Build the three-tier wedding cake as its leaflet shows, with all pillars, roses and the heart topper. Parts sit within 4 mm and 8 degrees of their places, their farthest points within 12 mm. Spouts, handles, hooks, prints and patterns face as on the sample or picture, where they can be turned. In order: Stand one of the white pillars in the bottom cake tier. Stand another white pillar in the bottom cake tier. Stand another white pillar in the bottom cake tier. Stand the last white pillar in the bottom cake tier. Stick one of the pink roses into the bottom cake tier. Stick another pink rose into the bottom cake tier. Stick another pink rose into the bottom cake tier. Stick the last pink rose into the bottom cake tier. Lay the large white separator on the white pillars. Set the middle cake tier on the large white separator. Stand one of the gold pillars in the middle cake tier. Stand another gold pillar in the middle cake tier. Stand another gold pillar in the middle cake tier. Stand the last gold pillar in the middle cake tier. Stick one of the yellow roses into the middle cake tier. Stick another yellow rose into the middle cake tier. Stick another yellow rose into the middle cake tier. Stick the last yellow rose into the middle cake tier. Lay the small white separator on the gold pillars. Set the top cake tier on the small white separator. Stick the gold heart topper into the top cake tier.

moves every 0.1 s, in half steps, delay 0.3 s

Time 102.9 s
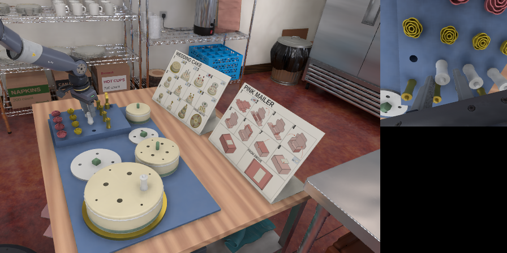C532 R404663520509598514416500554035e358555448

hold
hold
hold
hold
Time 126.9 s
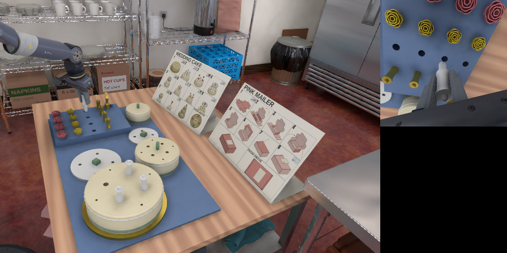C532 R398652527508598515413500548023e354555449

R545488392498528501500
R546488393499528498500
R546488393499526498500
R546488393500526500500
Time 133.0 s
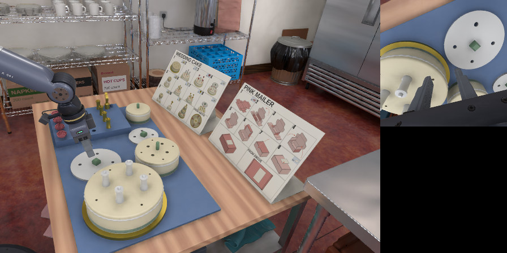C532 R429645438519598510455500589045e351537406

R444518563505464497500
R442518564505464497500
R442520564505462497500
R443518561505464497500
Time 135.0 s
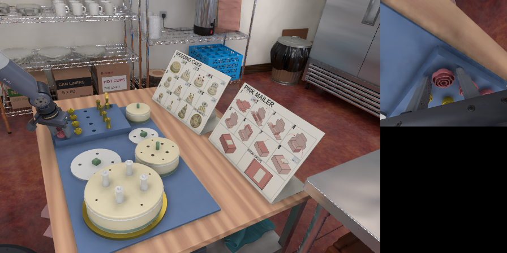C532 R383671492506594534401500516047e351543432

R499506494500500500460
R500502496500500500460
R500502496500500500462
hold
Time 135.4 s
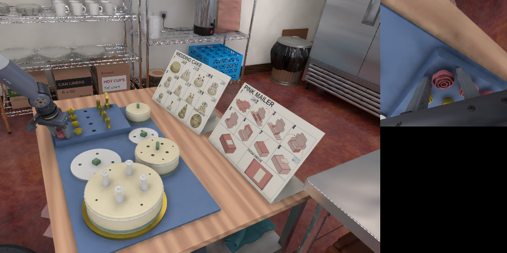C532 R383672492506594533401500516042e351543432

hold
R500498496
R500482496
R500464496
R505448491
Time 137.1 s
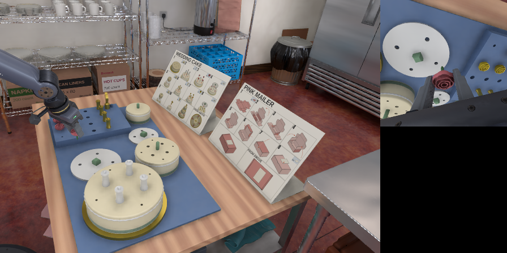C532 R411649464518594529414500552034e346536410

R575488422500536500500
R577488421500538500500
R575488422499538498500
R575488422499538498500
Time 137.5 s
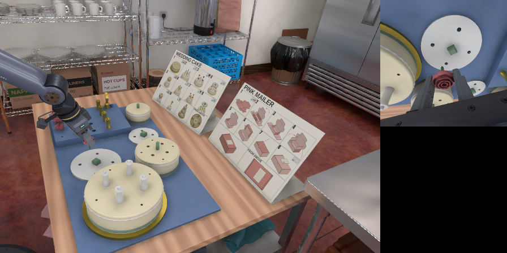C532 R427646448525594523433499574034e350537407

R573488421500536500500
R573488421500536500500
R574488422500538500500
R575492422500538500500
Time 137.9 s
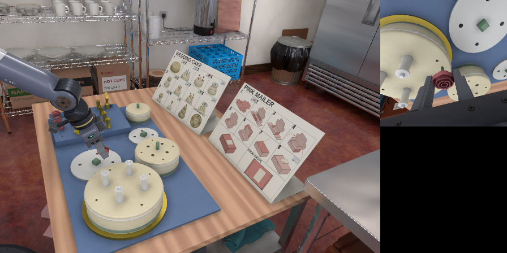C532 R444643432531594515456500590034e357539404

R573498421500534500500
R571508421500528500500
R566516429499522498500
R553528444499512498500
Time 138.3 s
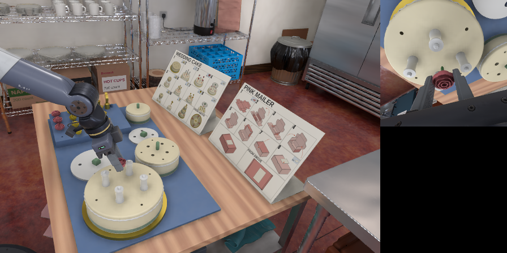C532 R461640415533594506483499599034e366543400

R536536460500506500500
R518534478500502500500
R506526490
R500514496
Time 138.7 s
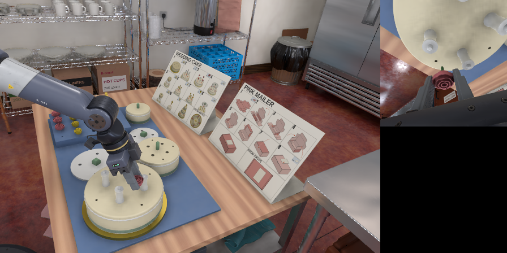C532 R475644400534594500500500600034e378550396

R498508496
hold
hold
hold
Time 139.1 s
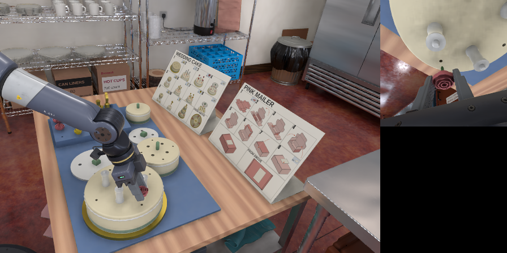C532 R477649398534594500501500600034e382553395

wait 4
R500512496
R500522496
R498526496
R498524496
R498524496
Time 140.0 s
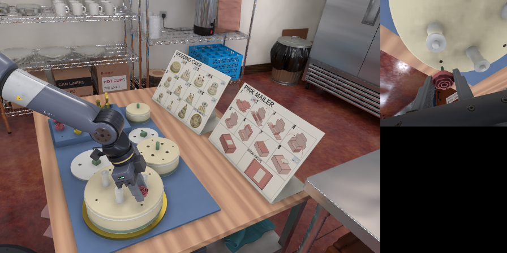C532 R477650398534594500501500600034e382553395

R498526496
R498528496
R498530496
R498524496
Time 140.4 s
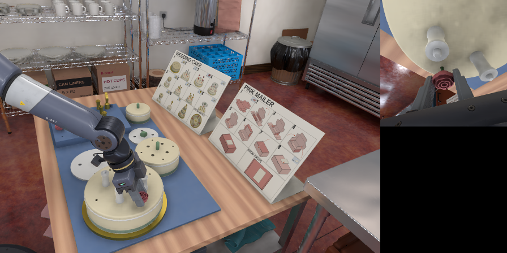C532 R477655398534594500501500600034e384555395

R498516496
R498518496
hold
R498512496
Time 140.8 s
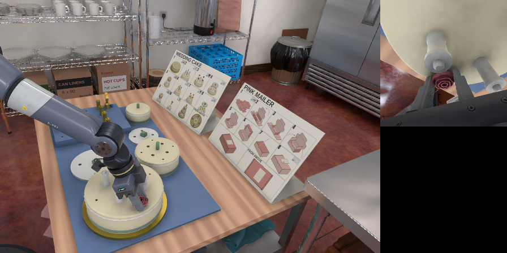C532 R477659398535594500501500600034e386556395

R498506496
R498504496
hold
hold
R498504496500500500511
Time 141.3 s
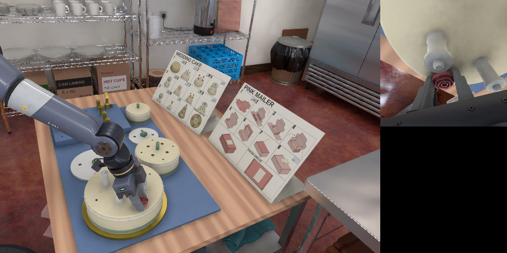C532 R477659398534594500501500600034e386556395

hold
hold
hold
R500492496
R500472496
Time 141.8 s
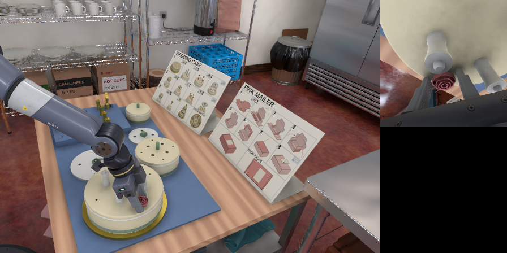C532 R477659398534594499501500600045e386556395

R496448500
R488428508
R472426525500496500500
R450442548501490502500
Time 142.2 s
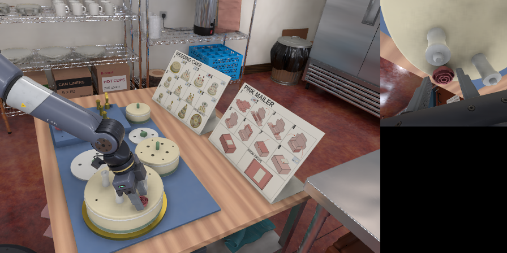C532 R477655397534594499501500600045e384555395

R434466565501484502500
R425486576500478500500
R421502580500472500500
R421512580501468502500
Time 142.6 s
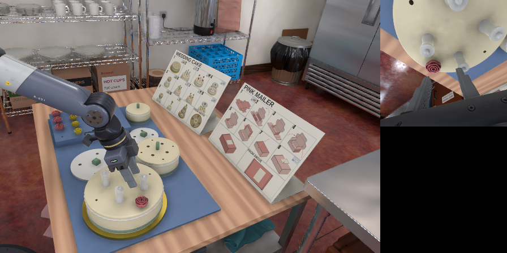C532 R470640406534594501496500600045e374547398

R420520578501466502500
R422522578503468501500
R422520578503468501500
R422520578500468500500
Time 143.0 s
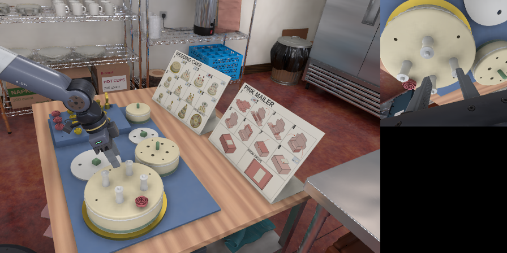C532 R453641424533594508475501597045e362541402

R422522578500468500500
R422522578501468502500
R420522578503466501500
R420520578503468501500
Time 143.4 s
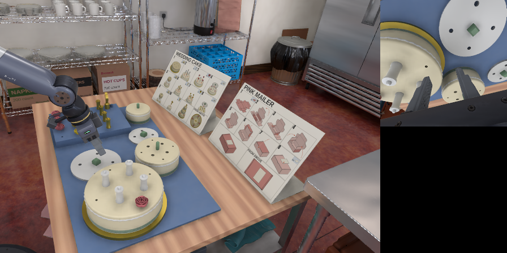C532 R436645442531594516452501588045e354538406

R422520578501468502500
R420520578501468502500
R420522578501468502500
R420520578502466499500
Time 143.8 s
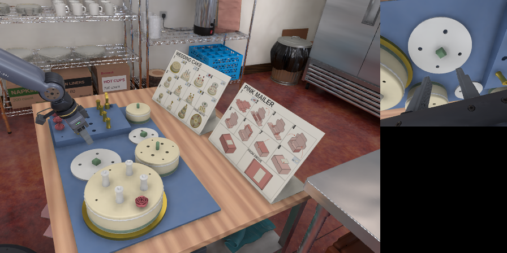C532 R418650460525594523432500574045e349537410

R420522578502466499500
R420520578501468502500
R420520578501470502500
R420522578503472501500
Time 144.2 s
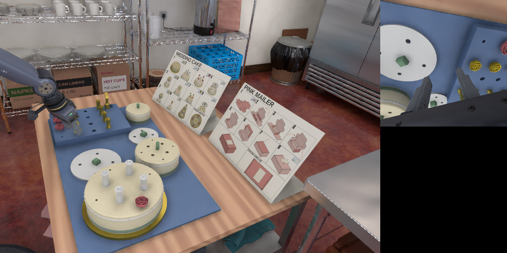C532 R401654478519594528416501555045e346537416

R426524573503478501500
R435530563501486502500
R453540545
R475550523
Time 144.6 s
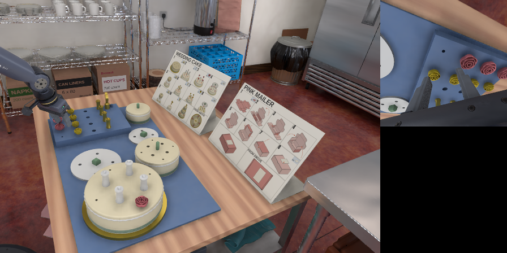C532 R384659495512594532406501535045e344539424

R491548509
R498536501
R500522496
hold
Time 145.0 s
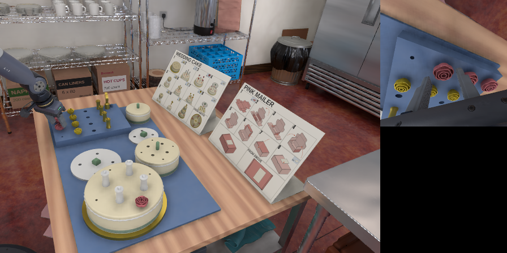C532 R376668504511594532405500531045e344543435

hold
R499500498
hold
R501500497
